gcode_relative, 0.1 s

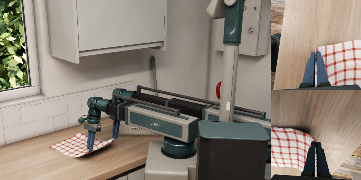R 429 513 978, -21 11 -97, -51 -86 1, 3. L 269 614 978, -21 13 -97, 51 86 0, 3. Camera -1239 206 1742, 95 11 -28, 11 -99 0

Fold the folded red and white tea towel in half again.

T1 G91 G1 X-1.4 Y-2.8 Z-0.1 A1.7 B-1.0 C0.0 S0.0
T2 G91 G1 X-0.9 Y-2.3 Z-0.1 A-1.5 B0.7 C0.0 S0.2
